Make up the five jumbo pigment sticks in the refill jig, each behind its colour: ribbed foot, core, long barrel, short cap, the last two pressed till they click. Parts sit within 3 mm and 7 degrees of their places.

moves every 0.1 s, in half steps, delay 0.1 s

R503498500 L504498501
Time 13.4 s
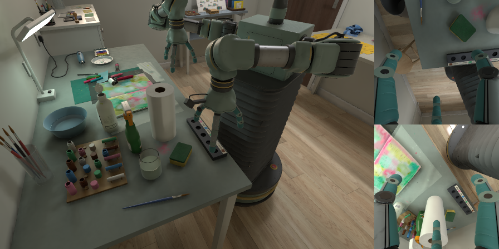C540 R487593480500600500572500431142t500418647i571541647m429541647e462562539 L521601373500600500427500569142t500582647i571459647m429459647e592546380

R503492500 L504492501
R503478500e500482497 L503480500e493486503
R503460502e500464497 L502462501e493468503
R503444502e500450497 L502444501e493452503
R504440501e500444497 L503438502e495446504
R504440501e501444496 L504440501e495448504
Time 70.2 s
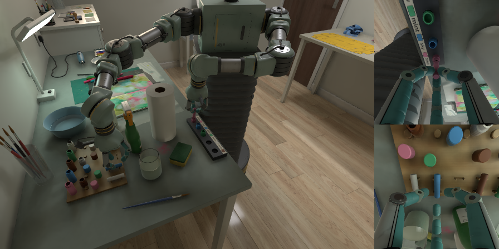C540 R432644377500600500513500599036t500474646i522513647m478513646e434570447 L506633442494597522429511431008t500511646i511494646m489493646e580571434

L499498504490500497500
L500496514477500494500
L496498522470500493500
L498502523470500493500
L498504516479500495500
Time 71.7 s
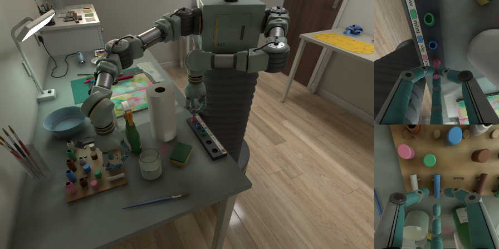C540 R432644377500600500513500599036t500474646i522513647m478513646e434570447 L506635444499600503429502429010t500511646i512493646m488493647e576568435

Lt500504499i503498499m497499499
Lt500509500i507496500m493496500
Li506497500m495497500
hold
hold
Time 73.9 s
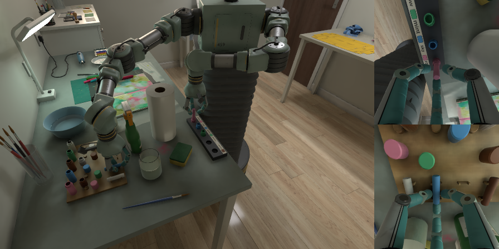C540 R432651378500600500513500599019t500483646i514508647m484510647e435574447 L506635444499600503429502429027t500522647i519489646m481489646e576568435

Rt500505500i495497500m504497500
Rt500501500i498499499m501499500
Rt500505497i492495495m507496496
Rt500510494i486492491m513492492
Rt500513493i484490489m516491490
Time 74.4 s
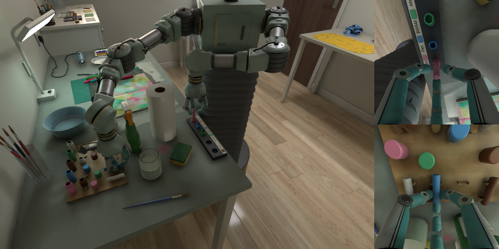C540 R432651378500600500513500599015t500484647i512507647m486508646e435574447 L506635444499600503429502429027t500522647i519489646m481489646e576568435

Ri485491490
hold
Ri486491491m514492492
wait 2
R506472499500498500500
R511448495498490499500
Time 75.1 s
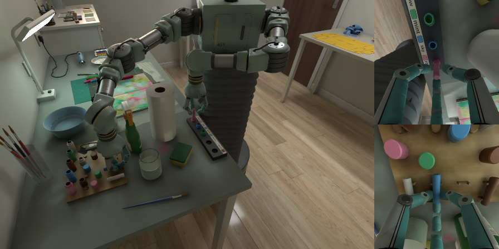C540 R432651378500600500513500599013t500485646i511507646m487507645e435574447 L506635444499600503429502429027t500522647i519489646m481489646e576568435

R526424481497464493500
R538416471499438487500
R554412465497416483500i487490491m514493492
R559418469494408481500 L502498501
R565426478491404481500
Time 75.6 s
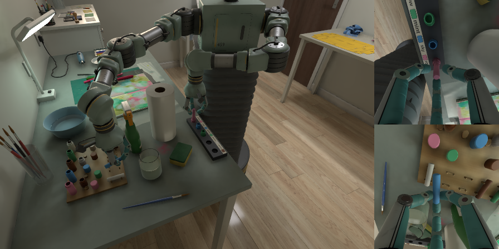C540 R439636372507600500480501598013t500485646i511507646m487507645e439566443 L506635444499600503429502429027t500522647i519489646m481489646e576568435

R567434486487404481500
R570444496484404481500
R572450502481404479500
R576458510478404479500
R576466518475404480500 L502494501
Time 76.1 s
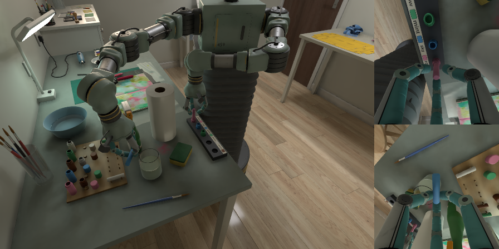C540 R454621368522598501418518555013t500485646i511507646m487507645e443560439 L506635444499600503429502429027t500522647i519489646m481489646e576568435

R576476528472406480500 L503478500
R576482535471408479500 L505460489499502504500e511488495
R577490543466410478500 L512448459498510520500
R576498549465410477500i487489492m513493493 L522446425494522543500
R578508556462410478500 L530450396487532567500
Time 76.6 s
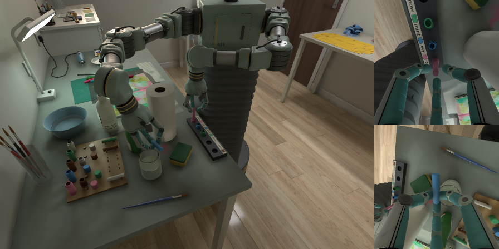C540 R472616374537593502409536479013t500485646i511507646m487507645e438559443 L506629441495600503428498431028t500522647i519489646m481489646e579566434

R579518561459414478500 L537458384481540582500
R573530567458420480500 L537468376473540589500
R564538568462430480500 L530476376468538590500
R551540556473452486500 L519484381465530580500
R537540541486474492500 L509490388468522566500
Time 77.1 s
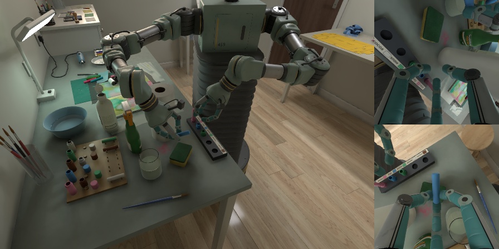C540 R490622388550586503452531418013t500485646i512506646m488507645e430567451 L512620414438578498429442459028t500522647i519489646m481489646e615583435

R521526522495490497500 L496496409477512543500
L487502436488506523500
L486502468
R503496502 L494500491498500503500
Ri486489491m511493494
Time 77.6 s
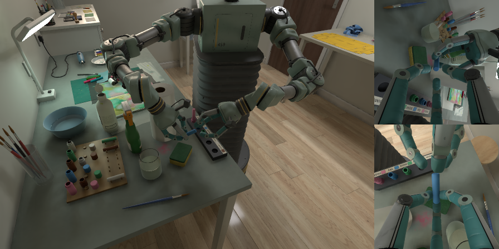C540 R494627393553585504463527411013t500485646i512506646m488507645e428571453 L510619395416553496449417477028t500522647i519489646m481489646e617595439

hold
hold
hold
hold
R500498503
R500498503
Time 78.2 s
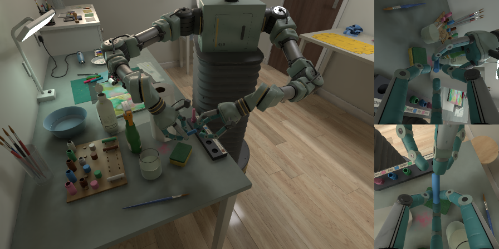C540 R494627393553585504463527411013t500485646i512506646m488507645e428571453 L510619394415553495449417477028t500522647i519489646m481489646e617595439

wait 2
R502498501 L492504501499500502500
L483512503498498503500
L476516503498498503500
L479512502
L486506502
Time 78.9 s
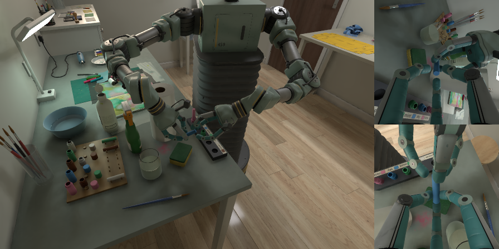C540 R494628393553585504463527411013t500485646i512506646m488507645e428572453 L507621394415552494451416478028t500522647i519489646m481489646e614597440

hold
hold
Lt500496500i497501500m503502500
Rt501513493m511493494 Lt500495500i496502500m504502500
Lt500495500m504502500
Lt500495500i496502500m504502500
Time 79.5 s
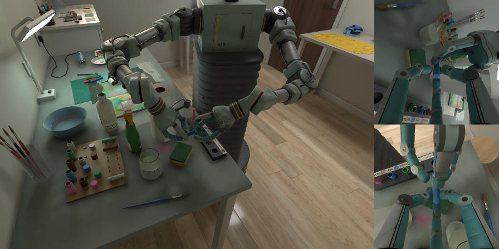C540 R494628393553585504463527411013t500485646i512506646m488507645e428572453 L505622394415552494451416478023t500519647i517490646m483490647e613598440

Lt500495500i496502500m504503500
Lt500495500m504503500
Lt500495500i496502500m504503500
Lt500500499i496502500m501500500
Lt500498499i499501500m502501499
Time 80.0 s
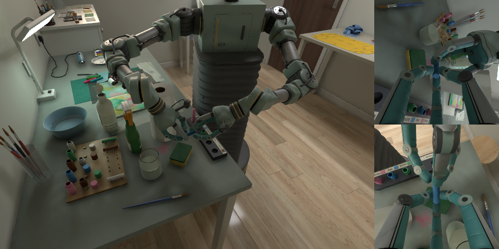C540 R494628393553585504463527411013t500485646i512506646m488507645e428572453 L505622394415552494451416478012t500513647i512493647m488493647e613598440

Lt500493496i494504496m509505495
Lt500489495i489506493m513508492
hold
Li490506494m512507493
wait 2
Rt500507497i493494496m505496498
Rt500501500i499500500m501500500
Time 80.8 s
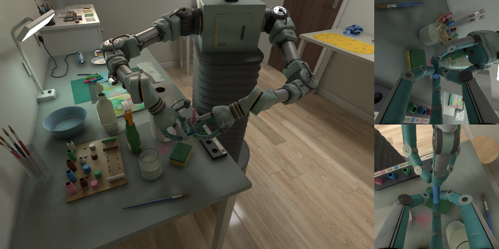C540 R494628393553585504463527411013t500485646i512506646m488507645e429572452 L505622394415552494451416478009t500511646i511493646m489494646e612598440

Rt500499500i501501500m499501500
Rt500497500i502501500m498501500
Rt500496499i503501499m497502499
Rt500492500i509505500m493504500
Rt500493500m493504501
Rm494503501
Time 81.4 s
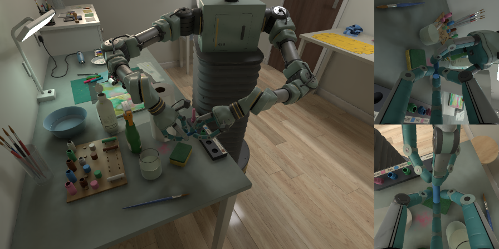C540 R494628393553585504463527411023t500480646i516509646m484510645e428572453 L505622394415552494451416478009t500511646i511493646m489494646e613598440

Rt500498500
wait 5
R502496504
hold
hold
Lm511508494
hold
hold
